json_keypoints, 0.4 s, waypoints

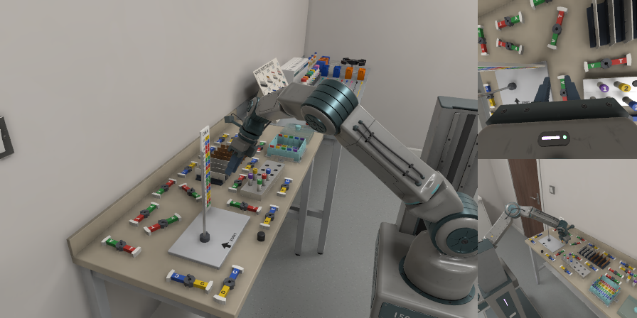R -119 -612 929, 19 -35 -92, -97 7 -23, 28. Base. Camera 815 -222 1491, -83 -32 -46, -37 93 2
{"arm": {"points": [-142.5, -570.4, 1039.3, -95.8, -614.1, 935.0, -142.5, -610.5, 923.7]}, "base": [0.0, 0.0, 0.000]}

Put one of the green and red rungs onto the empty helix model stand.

{"arm": {"points": [-126.1, -671.1, 971.2, -91.2, -733.5, 871.9, -132.1, -713.2, 856.5]}, "base": [-0.2, 0.0, 0.000]}
